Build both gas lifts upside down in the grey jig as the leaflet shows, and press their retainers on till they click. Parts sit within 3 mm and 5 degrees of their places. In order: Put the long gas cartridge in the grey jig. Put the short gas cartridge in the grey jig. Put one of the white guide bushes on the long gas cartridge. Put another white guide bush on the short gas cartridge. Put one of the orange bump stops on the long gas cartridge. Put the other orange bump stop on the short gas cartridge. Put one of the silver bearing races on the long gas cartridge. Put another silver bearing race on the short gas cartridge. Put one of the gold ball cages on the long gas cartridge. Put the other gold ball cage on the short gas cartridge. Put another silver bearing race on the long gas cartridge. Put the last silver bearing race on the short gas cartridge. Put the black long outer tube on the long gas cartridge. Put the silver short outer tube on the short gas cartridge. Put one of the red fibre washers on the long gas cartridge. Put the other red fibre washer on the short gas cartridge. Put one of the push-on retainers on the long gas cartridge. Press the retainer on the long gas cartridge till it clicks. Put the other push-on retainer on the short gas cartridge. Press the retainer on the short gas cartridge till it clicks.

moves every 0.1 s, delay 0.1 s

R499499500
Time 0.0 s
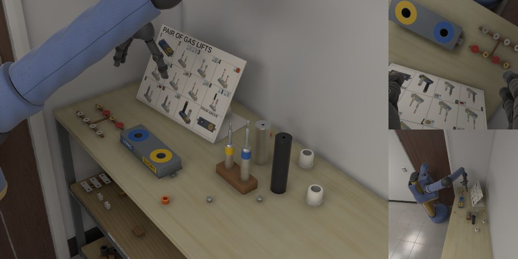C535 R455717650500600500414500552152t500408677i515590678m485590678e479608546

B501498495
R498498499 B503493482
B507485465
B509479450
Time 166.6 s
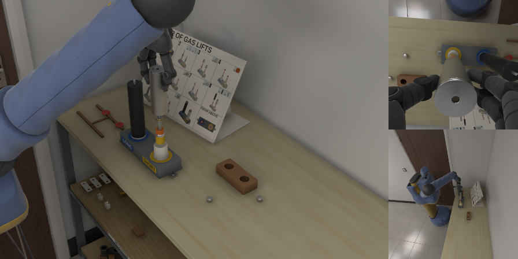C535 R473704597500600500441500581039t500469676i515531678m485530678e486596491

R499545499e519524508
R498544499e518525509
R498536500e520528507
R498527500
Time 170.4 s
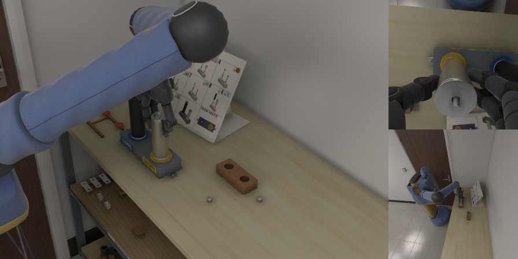C535 R473741597499600502441498581039t500469676i515531678m485530678e499616497

R498499500
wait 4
R499500500
hold
hold
Rt500519494i500486496m500486496
Rt500505503i500498502m500498502
Rt500475508i500520505m500521505
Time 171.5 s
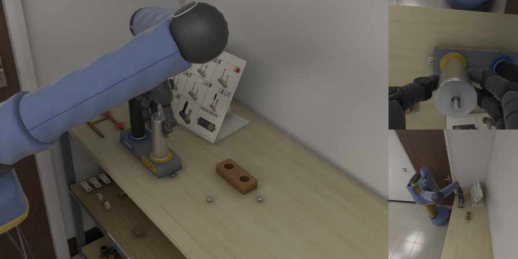C535 R473741597499600502441498581040t500469676i515531678m485530678e499616497

Rt500449503i500538505m500538505
Rt500445497i500555498m500549500
Rt500466494m500539495
Rt500485495m500524494
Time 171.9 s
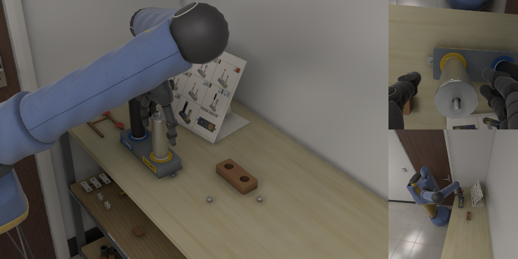C535 R473741597499600502441498581135t500418680i515577682m485574683e499616497

Rt500494498
hold
Rt500497499
R499495501m500501500
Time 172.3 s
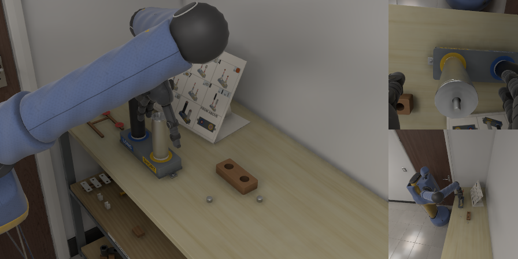C535 R473741597499600502441498581152t500408677i515590679m485590678e499616497

R499485500t500500499
R498473500t500501500
R498464500e490484490
R499462500t500507500i500495499m500494500e489482490
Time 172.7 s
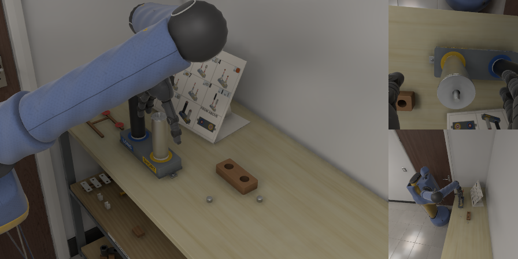C535 R472734597499600502441498581152t500408676i515590679m485591678e497611494

R499466500t500513500i500489499m500488500e490485491
R500469500t500512500i500490499m500489500e491488491
R501464501t500510500i500489500m500489500e489486492
R500460505t500507500i500488500m500489500e488484497
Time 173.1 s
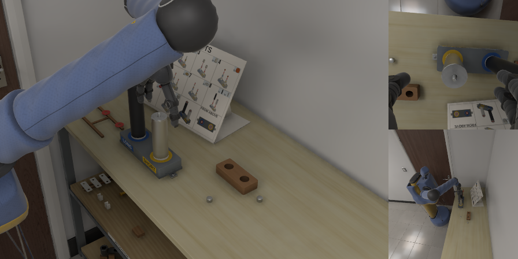C535 R473720596499600502441498581135t500421677i515578678m485578679e492605490

R496464517t500506500i500488500m500489500e489484511
R492475530t500505500i500489500m500489500e490486528
R488487543t500506500i500488500m500489500
R485497551499500500500t500507500i500488500m500489500
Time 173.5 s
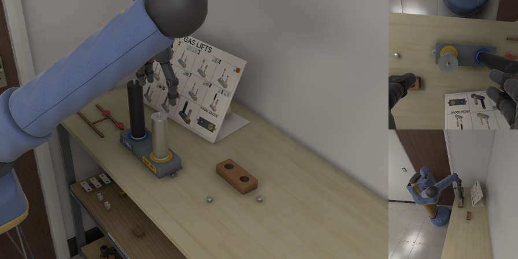C535 R471707605499600502441498581113t500429677i515564678m485565678e487598500

R485504553t500508500i500488500m500489500e495499556
R485509552t500509500i500488500m500489500e494501554
R483511551501500499500t500509500i500488494m500489497e494505552
R481514550t500509500i500488489m500488492e494509552
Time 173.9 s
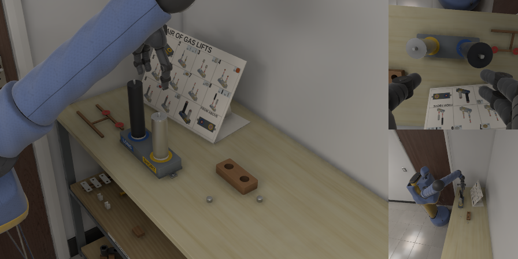C535 R466709627499600500441499581089t500439677i515549678m485551678e484598524

R479518547t500509500i500487483m500488486e494512551
R476524543t500509500i500489488m500488485e495515549
R473530536t500511492i500490493m500489490e497519545
R472535529501500500500t500512487i500492498m500490495e499522540
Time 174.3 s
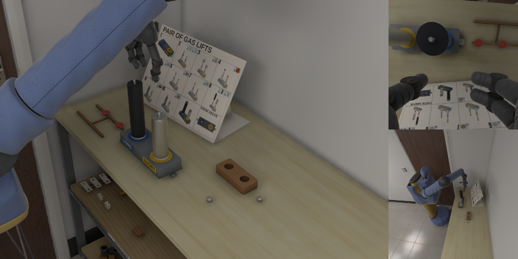C535 R457718646500600500441500581061t500450677i515532661m485534663e481602545

R470541520t500512483e501525536
R470545513t500511489
R471547507500500500500t500509494m500498500
R473547502t500507499e505529526
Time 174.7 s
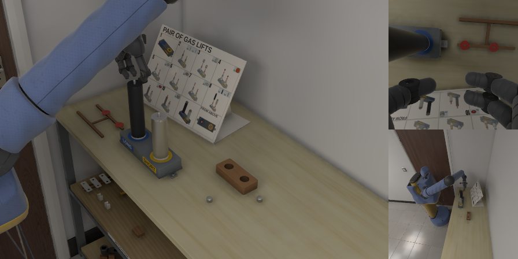C535 R445736654500600500441500581037t500466659i515526660m485527660e481613559

R474548499t500503501e505528523
R477548496t500496502i500497499m500497499e506529520
R480547495t500502500i500499500m500499500e506531519
R485543496i500501500m500501500e506529516
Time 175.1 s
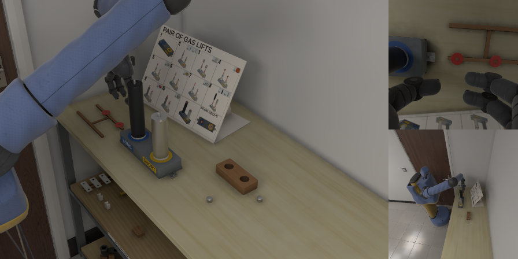C535 R436757654500600500441500581033t500469660i515525660m485525660e482624569

R490533496m500501501
R493523498i500501500m500501500
R496517499
R497513500
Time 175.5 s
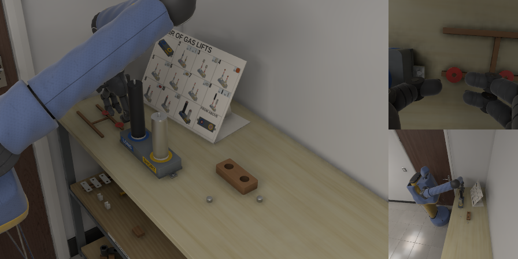C535 R432770653500600500441500581031t500472659i515526660m485525660e484632573

R499506500
R499501500
hold
hold
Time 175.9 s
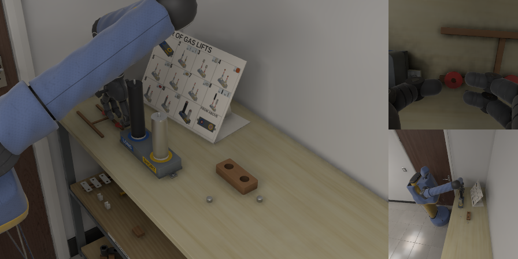C535 R432773653500600500441500581031t500473659i515526660m485526660e484633574

R499505500
R499511500
R499512500
R499508500e500505503
hold
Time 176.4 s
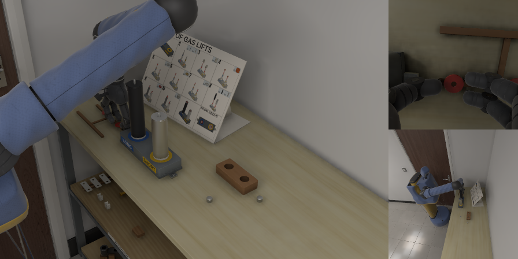C535 R432777653500600500441500581030t500473659i515526660m485526660e484636575

R498501500
hold
Rt500504501i500495500m500495500
hold
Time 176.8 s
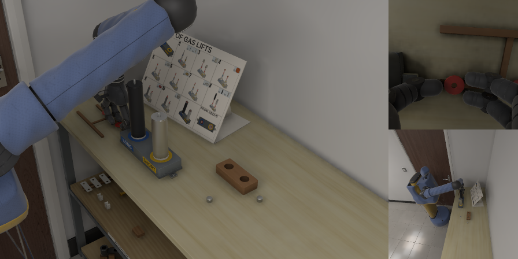C535 R432777653500600500441500581029t500474658i515525660m485525660e484636575

Ri500495500m500495500
Rt500503501i500495500m500495500
Ri500495500m500495500
Rt500499500i500495500m500495500
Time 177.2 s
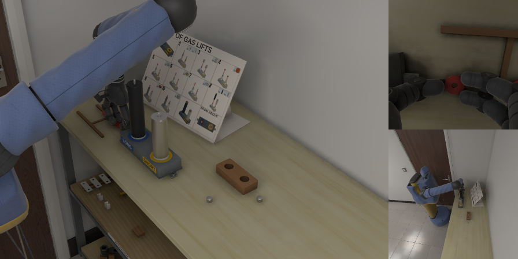C535 R432777652500600500441500581020t500476658i515518660m485518660e484636575

R498501501i500495500m500495500
Rt500501500i500500499m500500499
Ri500501500m500501500
Rt500504500i500500499m500499500
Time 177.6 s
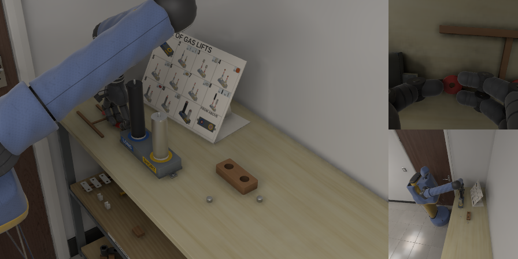C535 R432777653500600500441500581019t500475658i515516660m485517660e484636575

Ri500499500m500499500
hold
hold
R498499501
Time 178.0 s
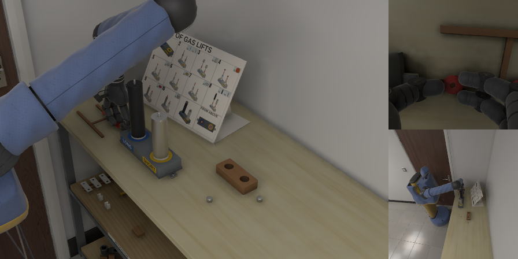C535 R432777653500600500441500581018t500476658i515517660m485517660e484636575

R498497501
R499493501
R499489500
R498485500
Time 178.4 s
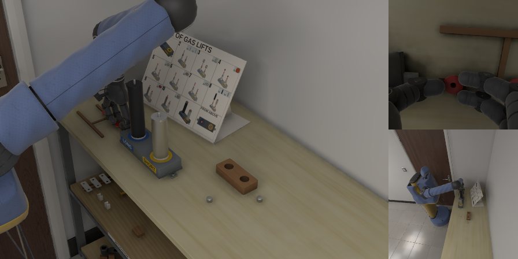C535 R432775653500600500441500581018t500476659i515517660m485517660e484635574

R498482500
R497476502
R497469503e494480494
R497457504e492473491
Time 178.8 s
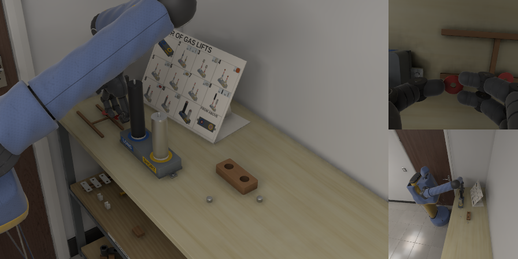C535 R432766653500600500441500581018t500476659i515517660m485517660e483629572

R498449503e491470487
R500445502e492469483
R503444499e492469481
R506444495e494470476
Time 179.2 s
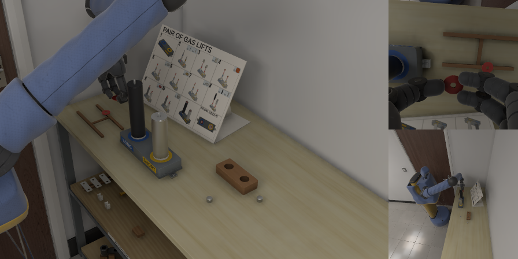C535 R432744654500600500441500581018t500476659i515517660m485517660e479615565

R509445490e496472473
R512448484e498473468
R514451478e499475464
R516457472e502479460
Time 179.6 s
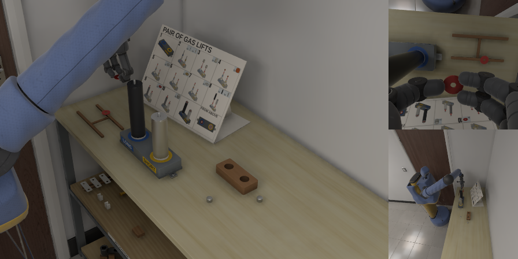C535 R437722647500600501441499581018t500476659i515517660m485517660e478602550

R519459468e503481457
R522462465e504483455
R523466465e503486456
R520471469
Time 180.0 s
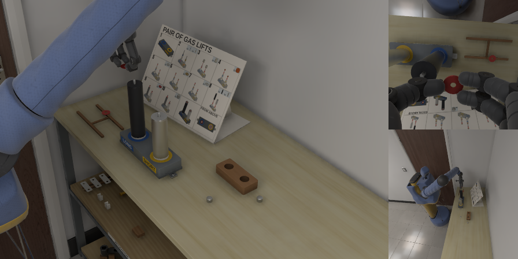C535 R446706633499600501441499581018t500476659i515517660m485517660e480595530

R517477476499500499500
R510488485
R504497493
R501501498
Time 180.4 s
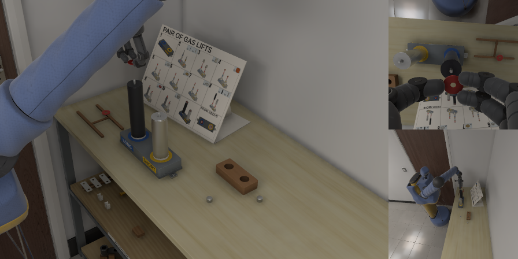C535 R451700626500600501441499581018t500476659i515517660m485517660e480593521

hold
hold
hold
R498505499
R498512499
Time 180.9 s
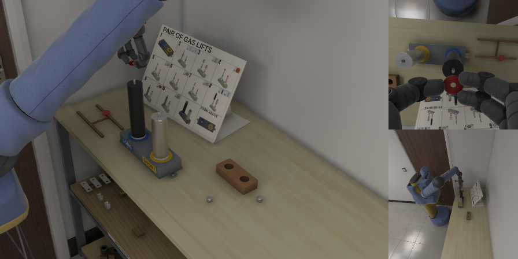C535 R452701626500600500441500581018t500476659i515517660m485517660e480593522

R498518500
R498521500e508510504
R498523500e509511505
R498522500e509512505
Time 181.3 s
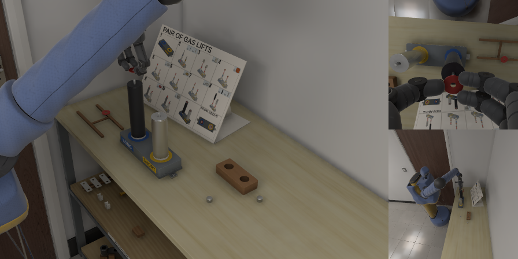C535 R452709625500600500441500581018t500476659i515517660m485517660e483597524

R498517499e508511504
R499511500e506508502
R499507500e505506501
R498507500i500499500e505506501
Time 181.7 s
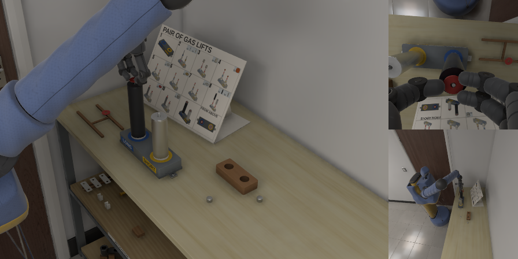C535 R452716625500600500441500581018t500476659i515517660m485517660e485600526

R498504500t500501500m500499500e504505500
R499501500t500499500i500501500m500501500e503503500
Rt500497500i500502500m500502500e502502499
Rt500496500i500504500m500504500
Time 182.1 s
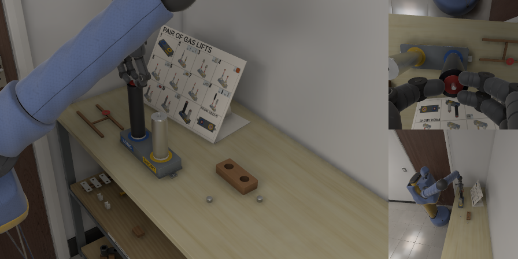C535 R452718625500600500441500581019t500476659i515517660m485517660e486601526

Rt500495500i500505500m500505500
Rt500498500i500507500m500507500
R498499501
Rt500501500
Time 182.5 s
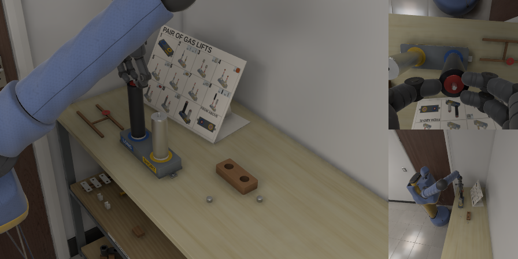C535 R452718625500600500441500581029t500472659i515523660m485524660e486601526

hold
hold
hold
R498491500
R498484502
